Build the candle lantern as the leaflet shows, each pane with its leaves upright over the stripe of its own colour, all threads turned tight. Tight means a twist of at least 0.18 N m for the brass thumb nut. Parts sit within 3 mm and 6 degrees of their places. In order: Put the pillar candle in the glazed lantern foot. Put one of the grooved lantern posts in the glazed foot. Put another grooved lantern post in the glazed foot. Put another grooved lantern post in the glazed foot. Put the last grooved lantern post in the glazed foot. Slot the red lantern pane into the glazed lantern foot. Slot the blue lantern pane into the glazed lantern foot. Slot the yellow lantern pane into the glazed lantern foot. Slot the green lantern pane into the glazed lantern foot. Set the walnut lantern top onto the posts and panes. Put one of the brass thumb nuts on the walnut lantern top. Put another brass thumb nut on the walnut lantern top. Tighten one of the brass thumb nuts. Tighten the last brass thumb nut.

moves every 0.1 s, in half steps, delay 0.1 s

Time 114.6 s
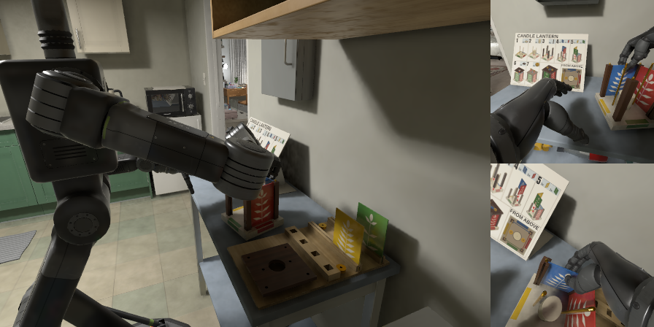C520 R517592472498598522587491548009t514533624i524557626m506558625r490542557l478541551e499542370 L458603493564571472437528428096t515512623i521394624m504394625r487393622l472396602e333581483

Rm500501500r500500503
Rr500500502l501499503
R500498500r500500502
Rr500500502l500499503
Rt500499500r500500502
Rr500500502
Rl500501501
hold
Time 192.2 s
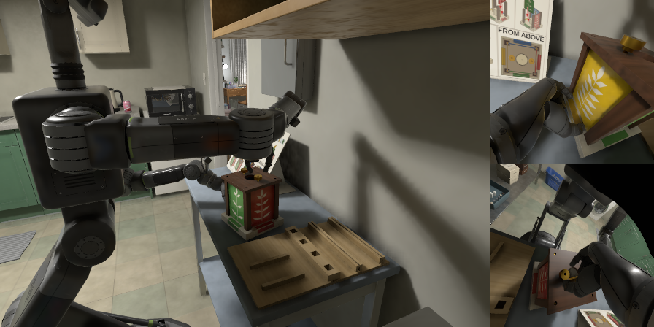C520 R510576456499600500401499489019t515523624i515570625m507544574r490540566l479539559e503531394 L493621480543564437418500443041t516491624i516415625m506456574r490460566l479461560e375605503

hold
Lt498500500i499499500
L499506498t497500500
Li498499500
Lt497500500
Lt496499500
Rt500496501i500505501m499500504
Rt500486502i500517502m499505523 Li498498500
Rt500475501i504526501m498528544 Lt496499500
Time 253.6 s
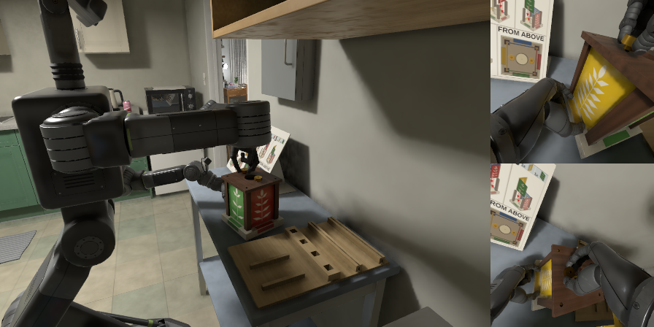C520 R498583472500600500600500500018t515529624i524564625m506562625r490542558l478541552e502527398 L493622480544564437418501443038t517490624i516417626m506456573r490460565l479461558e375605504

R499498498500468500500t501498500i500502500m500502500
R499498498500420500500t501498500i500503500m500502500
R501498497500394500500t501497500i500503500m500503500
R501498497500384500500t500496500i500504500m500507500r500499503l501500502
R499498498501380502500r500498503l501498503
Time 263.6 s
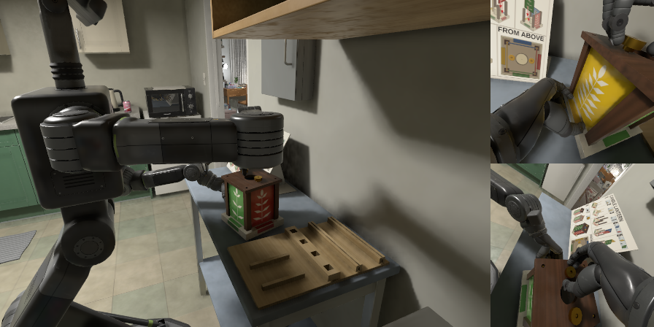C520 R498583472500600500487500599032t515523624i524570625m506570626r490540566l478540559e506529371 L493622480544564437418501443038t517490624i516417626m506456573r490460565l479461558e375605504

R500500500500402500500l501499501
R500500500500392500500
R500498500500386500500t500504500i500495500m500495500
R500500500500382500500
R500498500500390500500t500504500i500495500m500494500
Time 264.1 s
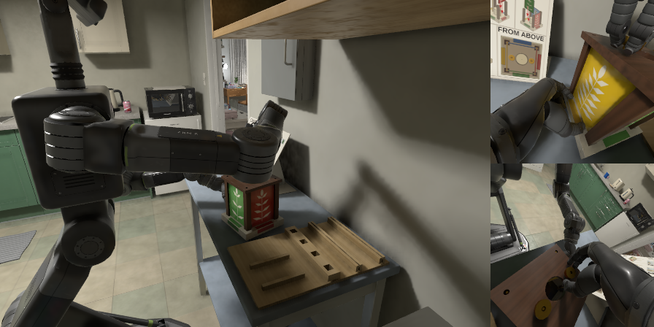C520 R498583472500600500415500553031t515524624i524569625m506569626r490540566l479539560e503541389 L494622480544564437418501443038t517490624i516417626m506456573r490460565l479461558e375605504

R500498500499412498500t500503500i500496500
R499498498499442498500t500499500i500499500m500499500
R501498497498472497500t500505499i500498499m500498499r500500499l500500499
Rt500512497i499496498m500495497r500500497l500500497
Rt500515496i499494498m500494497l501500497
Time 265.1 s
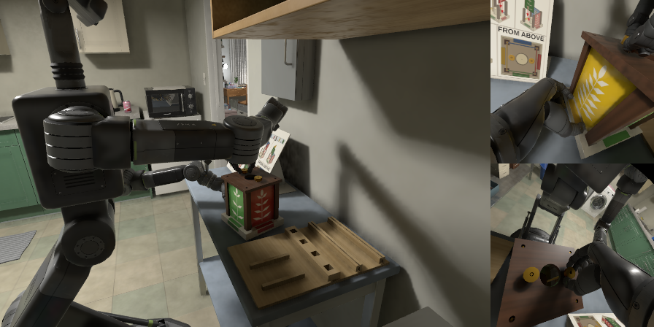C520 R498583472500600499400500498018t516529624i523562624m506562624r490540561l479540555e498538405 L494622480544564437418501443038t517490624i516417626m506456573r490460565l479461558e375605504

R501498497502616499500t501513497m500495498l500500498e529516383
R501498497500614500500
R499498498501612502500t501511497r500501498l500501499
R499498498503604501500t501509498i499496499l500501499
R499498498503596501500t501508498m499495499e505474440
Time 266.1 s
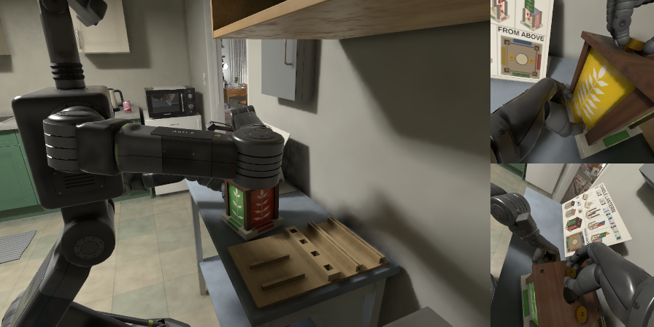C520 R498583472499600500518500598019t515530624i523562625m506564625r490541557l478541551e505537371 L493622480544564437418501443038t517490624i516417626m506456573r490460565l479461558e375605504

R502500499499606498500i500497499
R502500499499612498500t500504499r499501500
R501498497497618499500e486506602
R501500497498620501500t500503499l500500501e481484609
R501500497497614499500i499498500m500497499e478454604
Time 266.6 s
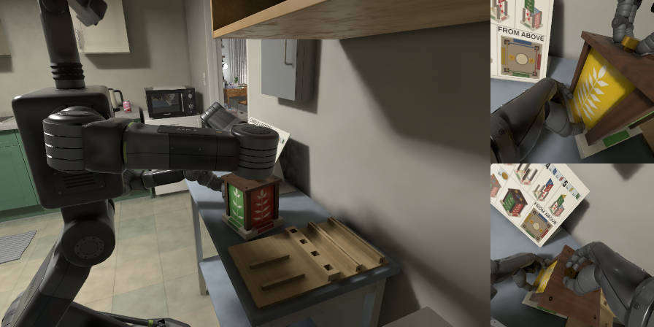C520 R498583473500600501585500553019t516530624i524563625m506564625r490543556l478541551e504539387 L494622480544564437418501443038t517490624i516417626m506456573r490460565l479461558e375605504

R500498496496586497500t500501500i500499500m500499500l501500500e479452581
R500498496497544499500t500499500i500501500m500501500l500500499
R500500496498484501500t500499500i500502500m500502500
R500500496498430501500t500498500i500502500m500502500e519484444
R500498496500398500500t500497500i500503500m500503500
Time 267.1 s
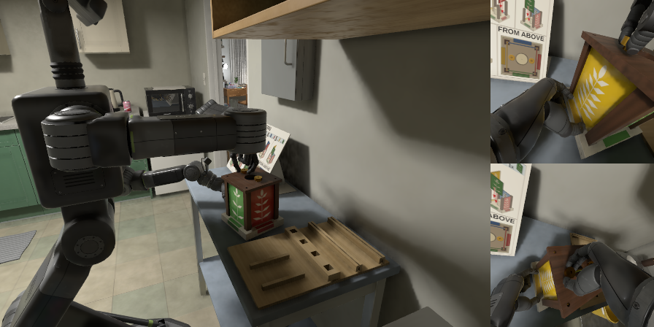C520 R498583473500600500600500491021t516528624i524564625m506565625r490543556l478541551e501532401 L494622480544564437418501443038t517490624i516417626m506456573r490460565l479461558e375605503

R501498497500386500500t500496500i500504500m500504500e523484398
R499498498500382500500t500498500
R499498498501384502500t500499500i500503500m500502500r500499501l501500501
R502496499503394501500t499499500m500501500r501498505l501497503e504498422
R502496499503406501500r500499504l501498505
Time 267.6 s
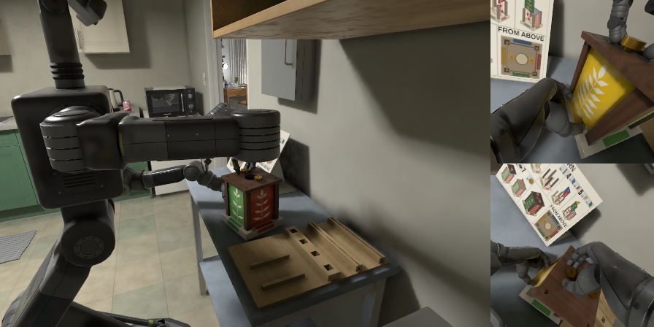C520 R498583472500600498564501577030t516525624i524569625m506569625r490543557l478541551e506529378 L493622480544564437418501443038t517490624i516417626m506456573r490460565l479461558e375605504

R502496499503412501500r500497504l500499503
R503496501503414501500r500498504l500500502
R504498503503418501500l500501503
R501498502501418502500
R501498502501412502500r500500502l500500503e496558534
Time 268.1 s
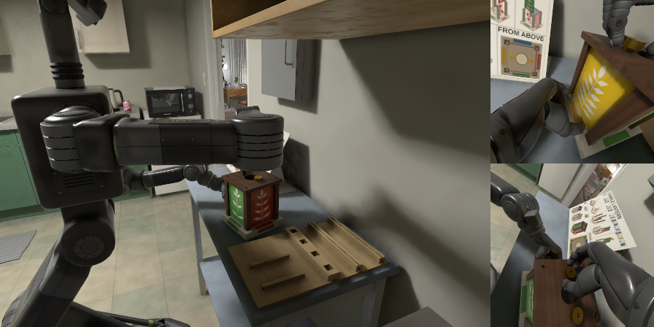C520 R498583472500600499491501600031t515524624i524570625m506570625r490539563l478539556e506530371 L493622480544564437418501443038t517490624i516417626m506456573r490460565l479461558e375605504

R500498500502408499500
R500502500500400500500r500501501
R500498500500390500500t500501501i500497500m500497500r500501501l501500501
R500498500500382500500t500504501i500495500m500495500
R500498500500382500500t500504500i500495500m500495500
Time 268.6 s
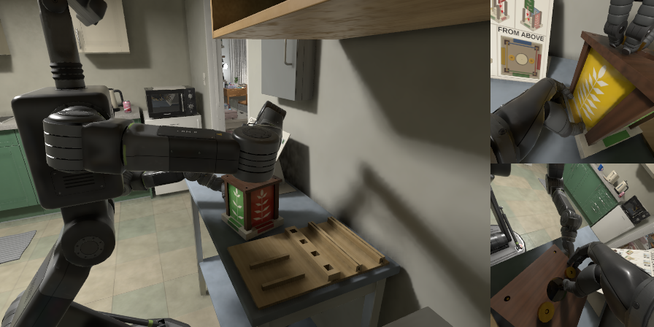C520 R498583472500600500420500560031t515524624i524569625m506569625r490540565l478539559e504540386 L494622480544564437418501443038t517490624i516417626m506456573r490460565l479461558e375605504

R500498500500404500500i500498500m500499500
R500498500499436498500t500506498i499497499m500497499r500500499l500500499
R501498497498502497500t500512497i499495499m500495498r500500497l500500497e502494503
R501500497498566497500t501517495i499493498m500492497e524504436
R500498496499604498500t501518495i499494498r500500497l501500497
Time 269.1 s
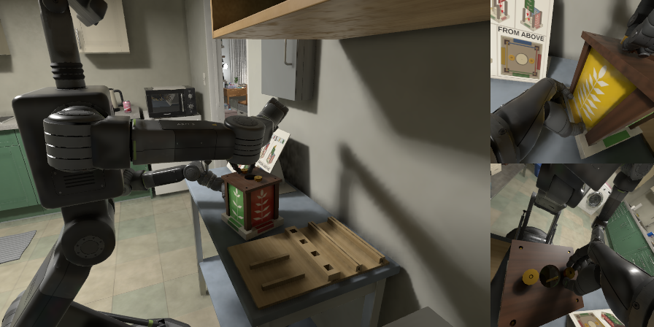C520 R498583473499600500400499501020t516528624i523563625m506563625r490540565l479540558e499538404 L494622480544564437418501443039t517490624i516417626m506456573r490460565l479461558e375605503

R500498496500616500500t501513496m500495498r500500497l501501498
R499498498500616500500t502513497l501501498e519500391
R499498498502612499500t503512497i500496499r500500497l500500498
R499498498502602499500l500500498
R499498498502594499500t503510497r500501497l500500498
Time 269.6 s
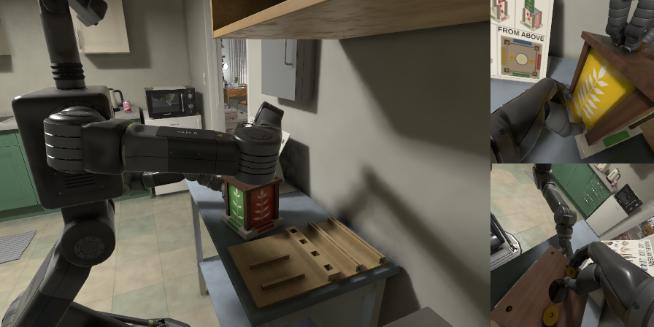C520 R498583472500600499443501582018t515530624i523562625m506563624r490540561l479540555e505539379 L494622480544564437418501443038t517490624i516417626m506456573r490460565l479461558e375605504

R499498498502586499500t503509498i499496499m500495498l500501498
R499498498502586499500t503508498i499497499r500501498l500501498
R499498498502586499500r499501498
R500498500499590498500t502507498l500501499
R500498500499598498500r499501499
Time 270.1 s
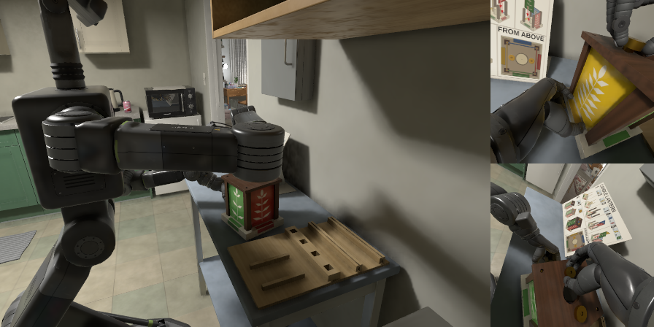C520 R498583472499600500518500598018t516530624i524563625m507564625r490541557l478541552e506534370 L494622480544564437418501443038t517490624i516417626m506456573r490460565l479461558e375605504

R500498500499604498500t502507498i499495499r500502499
R500498500501612497500t502508498
R500498500501616497500t502509498
R500498500499620498500e479504610
R499498498496614497500t501506499i500496499m499496499e476474605
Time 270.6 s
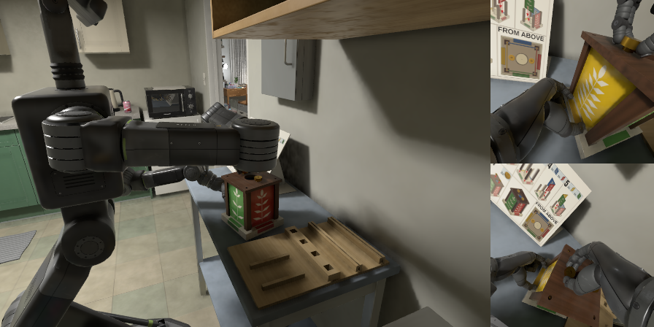C520 R498583472499600501589501545018t516530624i523563625m507564624r490543556l478542551e505535386 L494622480544564437418501443038t517490624i516417626m506456573r490460565l479461558e375605504

R499498498496588497500t500502500i500499500m500499500e479458581
R501498497498558497500t500499500i500501500m500501500e484462553
R501498497499530498500t500499500
Rt500498500i500502500m500502500
Rt500497500i500503500m500502500
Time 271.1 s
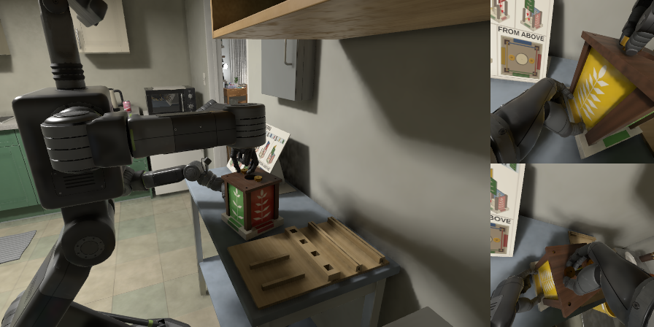C520 R498583472500600500598500480021t516529624i524565625m506565625r490543556l478542551e500529403 L493622480544564437418501443038t517490624i516417626m506456573r490460565l479461558e375605504

Rt500496500i500504500m500504500
Rm500503500r500499501l500499501
Rt500498500i500502500r500499502l500500503
Rt499498500i500502500m500501500r500498506l500499504
R502498499r500499504l501498506
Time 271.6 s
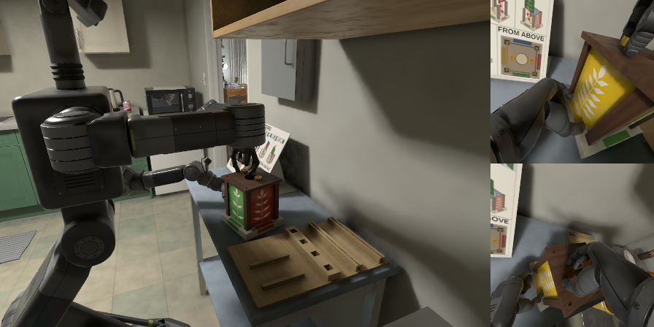C520 R498583472500600500598500480029t516525624i524569625m507569625r490542557l478541552e500529404 L493622480544564437418501443038t517490624i516417626m506456573r490460565l479461558e375605504

Rr500499507
R502500499r500499505l500500502
R502500499r500499503l500500502
Rr500500502
Rr500500501
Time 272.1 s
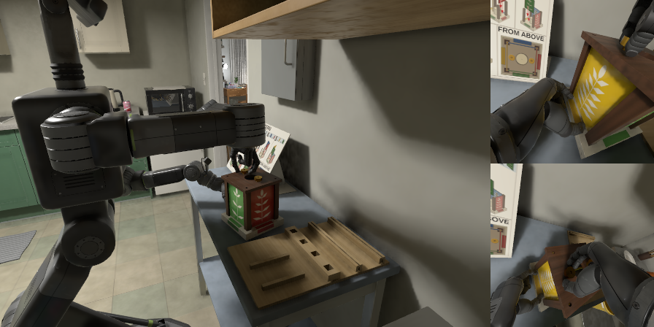C520 R498583472500600500598500480032t515523624i524570625m507570625r490540565l478540558e500529404 L493622480544564437418501443038t517490624i516417626m506456573r490460565l479461558e375605504

R501498497500480500500l501499501e506480483
R501498497500442500500
R501498497500410500500e522474428
R501498497500392500500
R501498497501384502500e520492397
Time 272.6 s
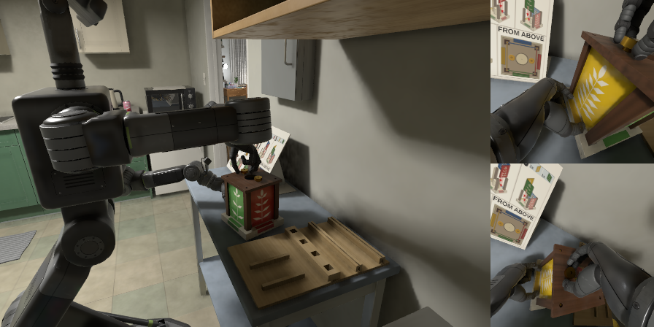C520 R498583473500600499597500523032t515523624i524570625m507570625r490540566l479539560e503525396 L493622480544564437418501443038t517490624i516417626m506456573r490460565l479461558e375605504

R499498498501380502500
R499498498503388501500e508496411
R499498498503400501500
R502498499503410501500
R502500499503418501500
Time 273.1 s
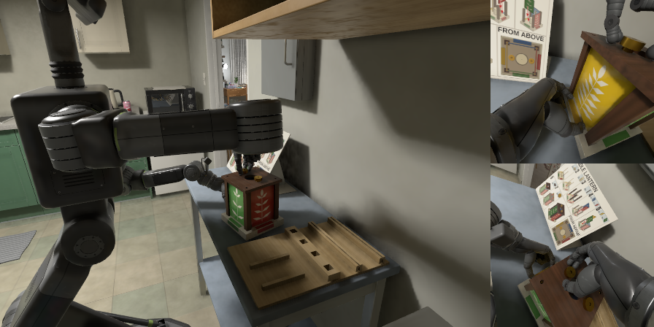C520 R498583472500600499537501593032t515523624i524570625m507570625r490540566l479539560e506523374 L494622480544564437418501443038t517490624i516417626m506456573r490460565l479461558e374604504

R503496501503422501500
R503496501501424502500
R501498502501420502500e501554518
R500500500502412499500e497584536
R500500500500404500500e492580555
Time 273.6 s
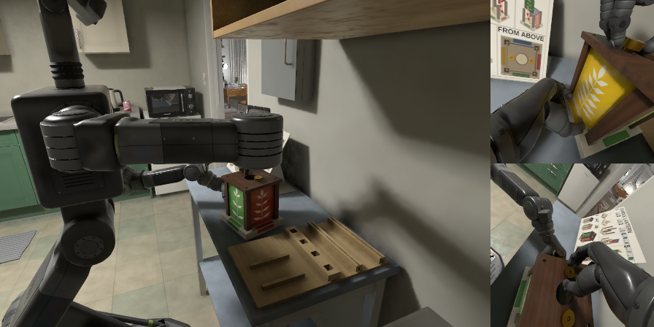C520 R498583472500600499468501595032t515523624i524570625m507570625r490540566l479539560e506529373 L493622480544564437418501443038t517490624i516417626m506456573r490460565l479461558e374605504

R502498499500394500500
R500500500500386500500t500503500i500497500m500497500
R498500501500382500500t500505500i500495500m500496500
R498500501499388498500m500496500
R500498500499410498500t500504500i500495500m500496500e472474594
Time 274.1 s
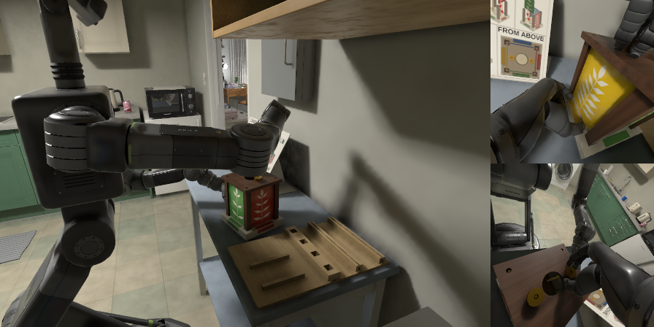C520 R498583472499600501404499527025t515527624i524567625m507567625r490540566l479539560e502540393 L494622480544564437418501443039t517490624i516417626m506456573r490460565l479461558e375605504

R501496497499448498500i500499500m500499500
R501498497499514498500t500509498i499497499m500497499r500500498l500501498
R501498497498576497500t501514496i499495498m499496498r500500497l500500497
R502498495499608498500t501513496l501500497
R500498496500616500500t502513497i499494499m500495499r500500497l501500497e526508387
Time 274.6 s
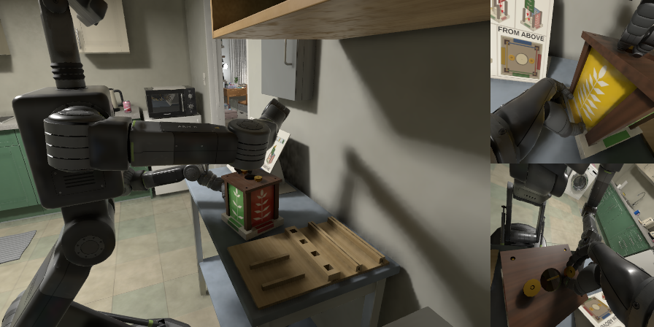C520 R499583473501600500405501530019t515530624i523564625m506564624r490540564l479539558e501539399 L494622480544564437418501443039t517490624i516417626m506456573r490460565l479461558e375605503

R499496498501614502500r500500497
R497496499502610499500i499493498m500494498r500500497l500500498
R497498499502600499500t503511497r500500497l500500498e507474427
R498498501502590499500t502509498i499496499m500496499l500500498
R500498500502586499500t503508498m500497499r500501497l500501498
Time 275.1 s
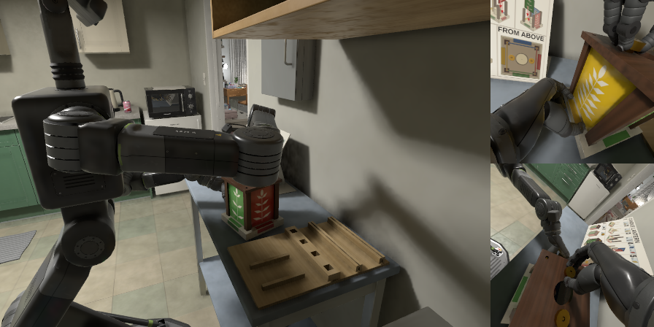C520 R498583472500600499468501595018t514530624i524563625m506564625r490540560l479539554e505538375 L494622480544564437418501443038t517490624i516417626m506456573r490460565l479461558e375605504

R500498500502586499500t502507498i500497499l500501498e500488484
R500498500503588501500t502506498i500497499
R500498500501592502500t502505498m500498499r499502499l500501500
R498498501500598500500t502506499r499502500
R498498501499608498500t502507499m500497499
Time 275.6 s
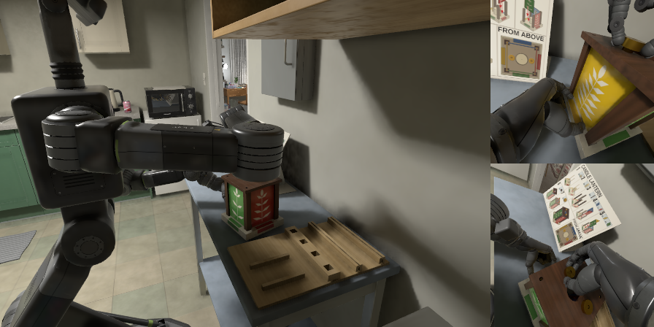C520 R498583472499600500544500590020t515529624i524563625m506564625r490542557l478541552e506534372 L494622480544564437418501443038t517490624i516417626m506456573r490460565l479461558e375605504

R500498500499614498500t502510498i499496499m500495498r500501499e492504589
R500498500499618498500t502509498l500500499
R503498501497620499500i499495499e479494610
R502498499497610499500t501506499i500497500m500497499e474466606
R502498499497582499500t500501500i500499500m500499500l500500501e478460579
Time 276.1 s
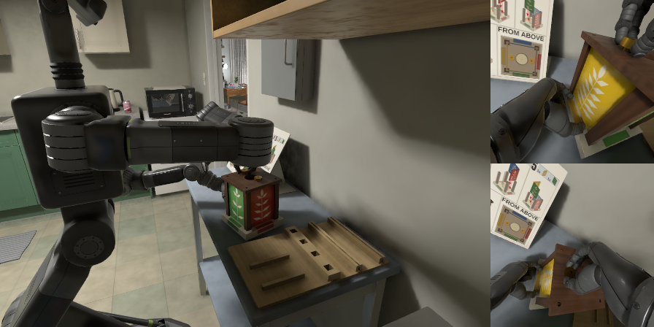C520 R498583472499600501599501512019t515530624i524563625m507564625r490543556l478541551e503536393 L493622480544564437418501443038t517490624i516417626m506456573r490460565l479461558e375605504

Rt500499500i500501500m500501500r500500501
R501498497498478501500t501499500i500503500m500502500
R501498497500428500500t501498500i500503500m500502500e520482441
R502500495500398500500t501498500i500504500m500503500
R500500496500386500500t500496500i500504500m500503500
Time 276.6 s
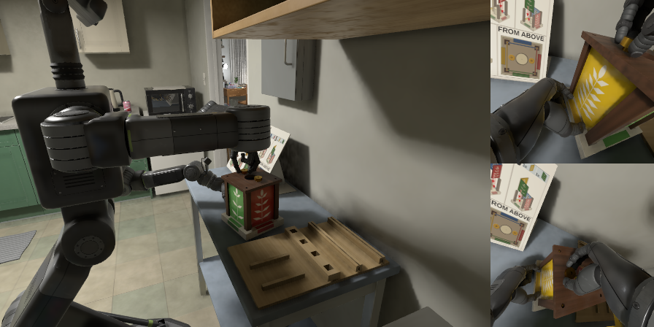C520 R498583473500600500598500517024t516527625i524565625m507566625r490543557l478541552e502529397 L493622480544564437418501443038t517490624i516417626m506456573r490460565l479461558e375605503

R501498497500380500500e516492397
R501498497500384500500r500499501l501500501
R501498497500394500500i500501500m500501500r500498503l501499503
R499498498501406502500i500501500m500501500r500499503l500499503
R500498500501412502500l500500503e500500470
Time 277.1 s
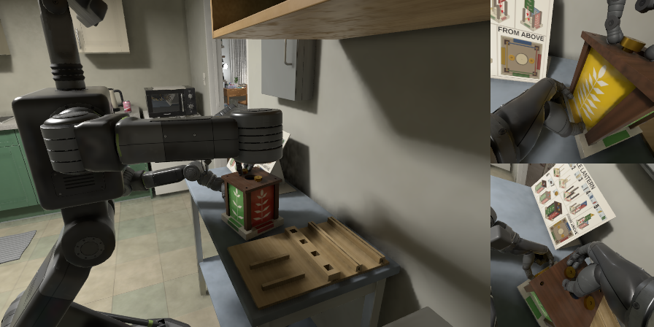C520 R498583472500600499541501591031t515524625i524569625m507569625r490541559l478541554e506527375 L493622480544564437418501443038t517490624i516417626m506456573r490460565l479461558e375605504

R503498501503416501500i500501500r500498503l501499504
R503498501503420501500r500498504
R502500499501418502500l501499503e499546514
R500498500500412500500r500500502e495574537
R500500500500404500500e491576558
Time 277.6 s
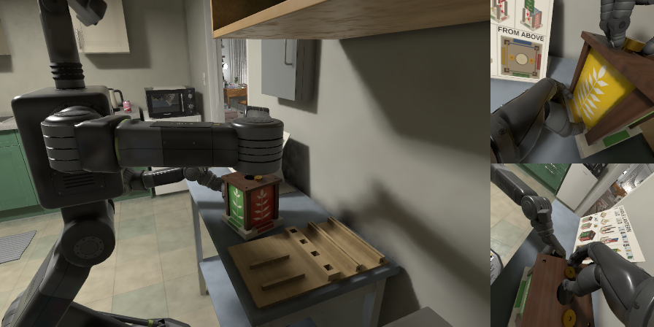C520 R499583472500600499469501595032t515524625i524570625m507570625r490539564l479539559e506531372 L493622480544564437418501443038t517490624i516417626m506456573r490460565l479461558e375605504

R500502500500396500500r500501501
R500500500500388500500t500504500i500497500m500498500r500501501
R498498501500382500500t500506500i500495500m500496500
R500498500500386500500m500496500
R500498500499406498500t500504500i500495500m500495500e472472598
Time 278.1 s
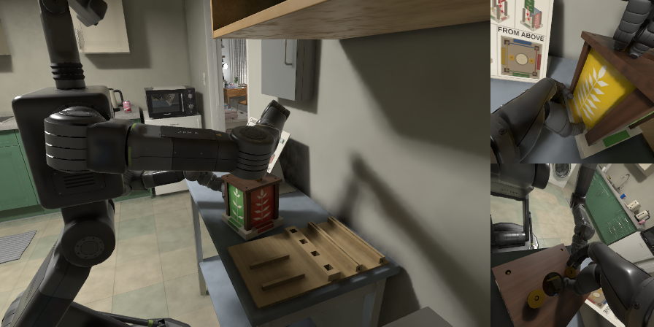C520 R498583472500600501405499530024t516528625i524567625m507567625r490540566l479539560e502542393 L494622480544564437418501443039t517490624i516417626m506456573r490460565l479461558e375605504

R499498498497434499500t500504499i500498500m500499500
R501498497499464498500t499510497i499497499m499497499r500500498l500500498
R502498499499486498500r500500497
R500498500t499510497i499497499m500497499r500500497l501500497
Ri500496499r500500497
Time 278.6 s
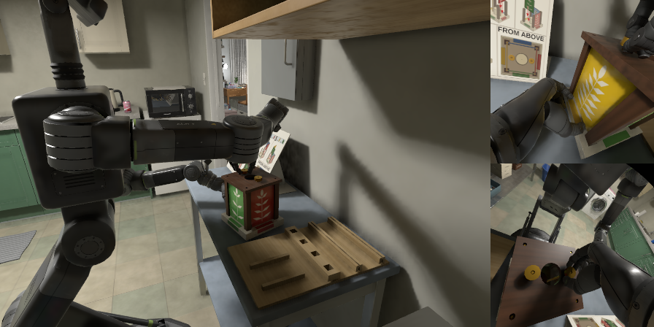C520 R499583472498600500401499489019t517530624i523564625m506564625r490540563l479539558e498538407 L494622480544564437418501443039t517490624i516417626m506456573r490460565l479461558e375605504

Rt499510498m500496499r500500497l501500497
R500498500498524497500r500500497
R500498500498566497500m500497499r500500497l500500498
R499498498501602497500t498509498i499498500r500501497l500500498
R499498498502614499500t499507498i499499500m500498499l500500498e530516382
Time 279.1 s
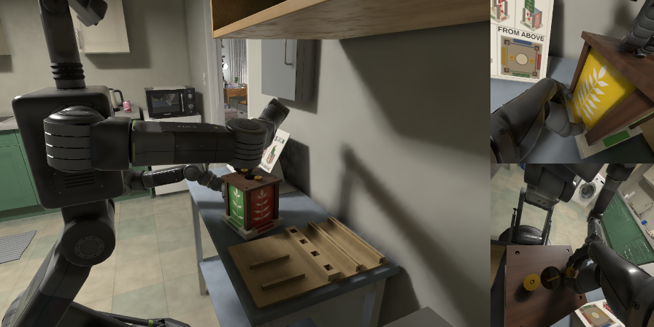C520 R498583472500600499402500518018t517530625i524563625m506564625r490540559l479539554e500539403 L494622480544564437418501443039t517490624i516417626m506456573r490460565l479461558e375605504

R500498500502616499500t499505499m500499500l500501499
R500498500500612500500t500504499i500499500r499501500
R500498500501606502500t500503499i500500499m500499500r499501502l500501501e510486415
R501498502503598501500t500502499l500500502
R501498502503590501500r500500503l500500502
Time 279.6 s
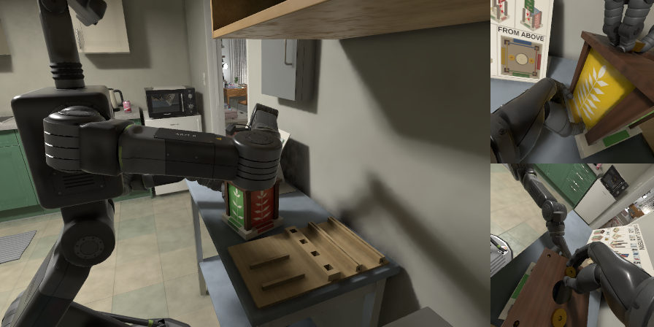C520 R498583472500600499460501592020t516530625i524564625m507565625r490541559l479541553e505540377 L493622480544564437418501443038t517490624i516417626m506456573r490460565l479461558e374605504

R500498500500588500500t501504499i500498500m500498499e501488474
R500498500500590500500t502509498i499496500m499496498r500500501
R500498500500594500500t502511497i499495499m499495498r500501498l500500498
R500498500500598500500l501501498
R501498502502606499500t502509498r500501497l501501498
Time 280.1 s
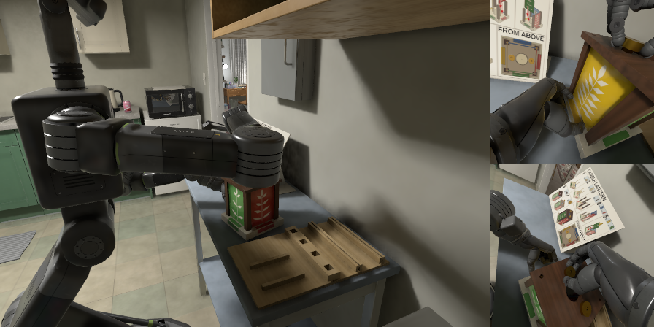C520 R498583472500600499537501593018t516531624i524564625m506564625r490542560l478540554e505537371 L493622480544564437418501443038t517490624i516417626m506456573r490460565l479461558e375605504

R501498502502612499500t502508498r500501497l500501498
R501498502500616500500i499496499m500497499
R501498502498618501500t501508498e482498606
R500498500497616499500t501507498i499497499m500498499e478462608
R502498499497594499500t501503500i500499500m500499500e480448587
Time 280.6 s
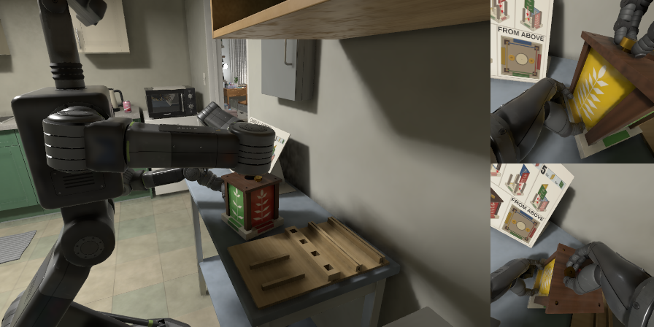C520 R498583472499600501598501520018t516530624i524564625m506564625r490543557l478542552e503539391 L493622480544564437418501443038t517490624i516417626m506456573r490460565l479461558e375605504

R502498499499562498500t501500500i500501500m500501500
R502498499498500501500t501499500e501480502
R502500499498438501500t501499500i500502500m500502500e517478452
R503500496498400501500t501498500i500503500m500502500
R500500496500390500500t500496500i500505500m500504500
